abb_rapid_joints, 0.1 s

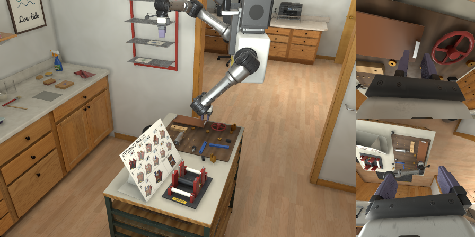R joints 122 21 -99 79 -62 98 -123, 544 -87 700, 0 0 -100, 0 -100 0, 94. L joints 43 2 -108 92 41 -77 -4, 236 -92 79, 0 0 -100, -96 29 0, 30. Torso joints 748. Base. Camera 345 1841 1195, 4 -86 -50, -100 -5 1
T_ROB_R: MoveAbsJ [121.7,21.3,-99.3,79.1,-61.5,98.3,-122.6], vmax, fine, tool0;
T_ROB_R: g_MoveTo 94.0;
T_ROB_L: MoveAbsJ [42.9,2.2,-108.1,91.8,40.9,-77.5,-3.6], vmax, fine, tool0;
T_ROB_L: g_MoveTo 29.9;
Set_torso [748.0];
Set_base [0.0,0.0,0.0];

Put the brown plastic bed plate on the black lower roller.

T_ROB_R: MoveAbsJ [121.7,21.3,-99.3,79.2,-61.6,98.2,-122.5], vmax, fine, tool0;
T_ROB_L: MoveAbsJ [42.4,1.7,-108.3,90.4,40.3,-76.2,-4.3], vmax, fine, tool0;
Set_base [0.1,0.1,0.0];
